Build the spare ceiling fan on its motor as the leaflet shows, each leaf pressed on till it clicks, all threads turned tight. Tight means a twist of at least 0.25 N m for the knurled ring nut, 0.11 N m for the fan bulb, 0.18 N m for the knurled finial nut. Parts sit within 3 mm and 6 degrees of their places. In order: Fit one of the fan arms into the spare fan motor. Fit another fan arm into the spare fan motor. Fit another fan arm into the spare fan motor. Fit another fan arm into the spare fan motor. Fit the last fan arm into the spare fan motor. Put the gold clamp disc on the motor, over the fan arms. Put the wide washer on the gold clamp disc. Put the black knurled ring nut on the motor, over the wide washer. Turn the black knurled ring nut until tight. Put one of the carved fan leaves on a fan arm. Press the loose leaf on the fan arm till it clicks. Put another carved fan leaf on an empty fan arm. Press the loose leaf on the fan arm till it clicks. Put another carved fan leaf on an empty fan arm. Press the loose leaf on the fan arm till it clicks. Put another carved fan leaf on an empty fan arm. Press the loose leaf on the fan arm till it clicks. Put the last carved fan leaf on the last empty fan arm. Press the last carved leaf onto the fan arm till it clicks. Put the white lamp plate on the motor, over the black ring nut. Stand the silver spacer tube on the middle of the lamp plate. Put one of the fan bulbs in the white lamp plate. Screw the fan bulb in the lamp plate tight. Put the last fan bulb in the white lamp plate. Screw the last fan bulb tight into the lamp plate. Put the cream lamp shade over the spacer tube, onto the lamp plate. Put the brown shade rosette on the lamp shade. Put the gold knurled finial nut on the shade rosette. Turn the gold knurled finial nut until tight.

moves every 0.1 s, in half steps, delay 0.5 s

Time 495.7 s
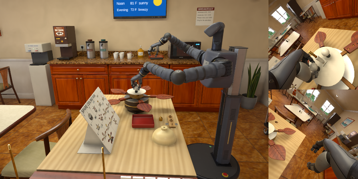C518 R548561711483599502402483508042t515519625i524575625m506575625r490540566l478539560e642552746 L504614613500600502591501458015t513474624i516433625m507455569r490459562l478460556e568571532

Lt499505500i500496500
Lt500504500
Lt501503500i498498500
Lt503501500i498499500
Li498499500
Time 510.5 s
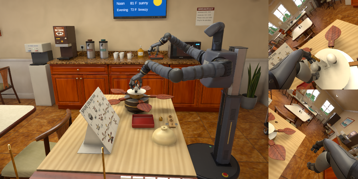C518 R548561711483599502402483508042t515519625i524575625m506575625r490540566l478539560e642552746 L503613613501600500600499502038t515480625i524427625m506427625r490460566l478461559e566569541

Li500504500m500505500
Lt500495500i500504500m500505500
Lt500500499i500504500m500505500
Lt500501500i500504500m500501500
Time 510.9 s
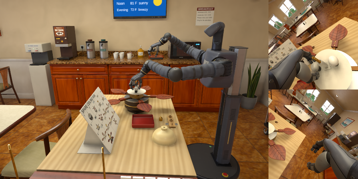C518 R548561711483599502402483508042t515519625i524575625m506575625r490540566l478539560e643552746 L503613612500600500600500509038t515480625i524427625m506427625r490460566l478461559e565569542

Lt501490498i500503499m500503498r500500499
Lt502479495i499506498m500507497r500500497l501500498
Lt503470490i498510497m499512495
L500500500500510500500t503473490i498512496r500500497l501500497
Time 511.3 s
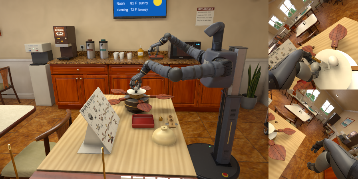C518 R548561711483599502402483508042t515519625i524575625m506575625r490540566l478539560e643552746 L503613613500600500600500509029t515475625i524431625m506432626r490460566l478461559e565569542

L500500500500522500500t503474491i498513496m500513495r500500497
L500500500500534500500r500500497l500500498
L500500500500544500500t501475491m500513495r500500497l500500498
L501500503501550498500
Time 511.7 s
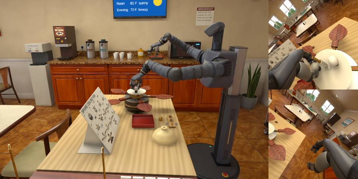C518 R548561711483599502402483508042t515519625i524575625m506575625r490540566l478539560e643552746 L503613613500600500600500509026t515473624i524433625m506433625r490460565l479461559e565569542

L503500504501552498500t496474491m500511496r500499497l500499498e506500472
L503500504500552500500
L504500505500552500500t492475491i500515496r500499498l500499498
L503500506502540501500
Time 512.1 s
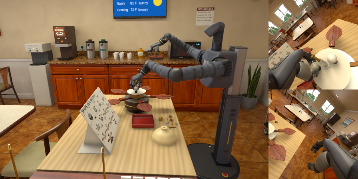C518 R548561711483599502402483508042t515519625i524575625m506575625r490540566l478539560e643552746 L503613612500600500600500494024t518472624i523432625m506434625r490460561l479461556e566570539

L504500505502524501500t488476491i499515496r500499499l500499499
L504498505500514500500t486476491m501509496l500499499
L501500503500494500500t484476491r499499499
hold
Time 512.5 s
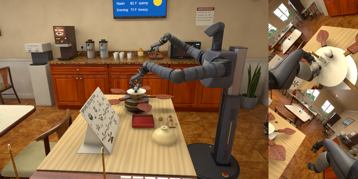C518 R548561711483599502402483508042t515519625i524575625m506575625r490540566l478539560e642552746 L502613612500600499591499459023t523471624i522431625m505436625r490459558l479460553e567570533

Lt483475490r500499499
hold
hold
Lt492488496i499507498m501505498
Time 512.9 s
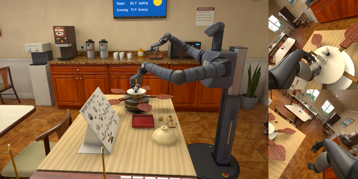C518 R547561711483599502402483508042t515519625i524575625m506575625r490540566l478539560e642552746 L502613612500600499581500442021t525470624i524432625m505437625r490458557l478459551e568571532

Lt501500500i500501500m500501500
Lt500501500i500498500m500498500
Lt499502500i500497500m500497500
Lt498503500i500496500m500496500
Lt496506500i500494500m500493500r500501502l500501501
Lt494506500i500498500m501493500r500504504l501503503
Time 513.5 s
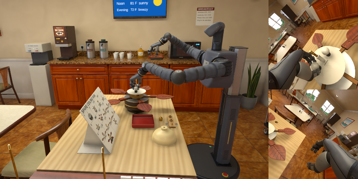C518 R548561711483599502402483508042t515519625i524575625m506575625r490540566l478539560e643552746 L502613612499600500584500446023t525472624i524432625m505437625r490457556l478458551e568571532

Lt493504500m501496500r500502506l501502505
Ll500501503
Lt496500500m501500500r500501503l500500502
Lr500500502l500500502
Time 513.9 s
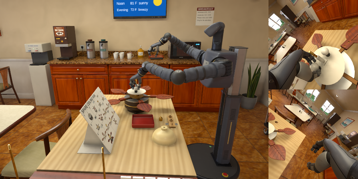C518 R548561711483599502402483508042t515519625i524575625m506575625r490540566l478539560e643552746 L502613613499600500584500445030t524475624i524428625m505432625r490457556l478458551e568571532

Lr500500502
Lr500500502l501500502
L501498498r500500502
Ll500500502
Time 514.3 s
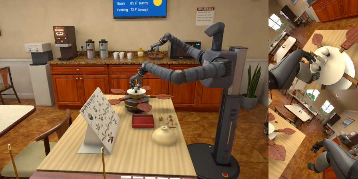C518 R548561711483599502402483508042t515519625i524575625m506575625r490540566l478539560e643552746 L502614612499600500584500445039t517480624i524427625m506427625r490460562l478461556e568571532

Lt500495500i500505500m500504500r500499501
L499500502500502500500l500500501
Lt500496500i500505500m500504500
L501500503500502500500t500496500i500505500m500504500
L502500501t500501500i500505500m500504500
Li500499500m500504500
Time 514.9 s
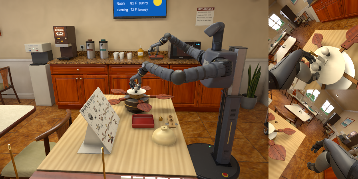C518 R548561711483599502402483508042t515519625i524575625m506575625r490540566l478539560e643552746 L502613612499600500584500445038t515480624i524427625m506427625r490460565l479461559e568571532

L503502499i500499500m500504500
L505500498t500499500i500502500m500499500
L505500498t500494499i500505499m500501499
Lt500491499i499506499m500503499r500500497l501500497
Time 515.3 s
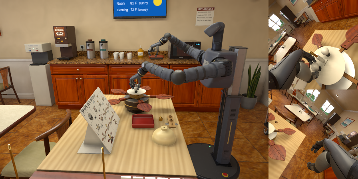C518 R548561711483599502402483508042t515519625i524575625m506575625r490540566l478539560e642552746 L502613612499600499583500444029t515476624i524432626m506432625r490460566l479461559e568571532

Lt500490498i499506498m500504499
Li499506498m500504499r500500497
Lr500500497l501500497
Lt501490498
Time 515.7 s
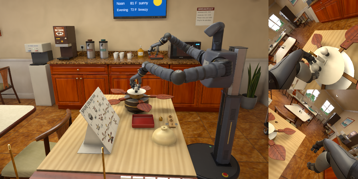C518 R548561711483599502402483508042t515519625i524575625m506575625r490540566l478539560e643552746 L503613612499600500583500444029t515477624i524433626m506435625r490460566l479461559e568571532

Li499507499r500500497l500500498
Lt500495499i499503499m500502499r500500499
Lt500501500i500500499m500501500r500500502l500500501
Lt500502500i500498500m500498500r500500502
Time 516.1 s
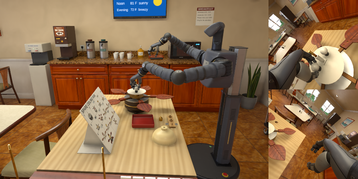C518 R548561711483599502402483508042t515519625i524575625m506575625r490540566l478539560e643552746 L503613612499600500583500444026t515475624i524434625m506435625r490460563l479461556e568571532

Lt500503500i500497500m500497500
Lt500503500i500496500m500496500
Lt500504500i500494500m500493500r500500501l500500501
Lr500500502l500500502
Lt500501500
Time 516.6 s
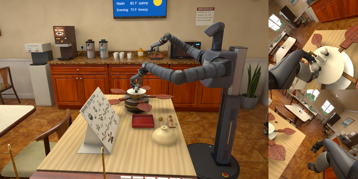C518 R548561711483599502402483508042t515519625i524575625m506575625r490540566l478539560e643552746 L503613612499600500583500444028t515476624i524433625m506435625r491460561l479461555e568571532

Lr499500502l500500502
Lr499500502l500500502
hold
Lr500500501l500500501
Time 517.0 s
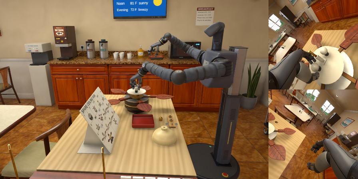C518 R548561711483599502402483508042t515519625i524575625m506575625r490540566l478539560e643552746 L503613612499600500583500444037t515480624i524427625m506428625r491460562l479461556e568571532

Lr500500501
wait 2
L505478491t500508500i500492500m500492500
L511458474500496500500
L524464438500480500500
L538486403500466500500
L543496385500458500500e540490408
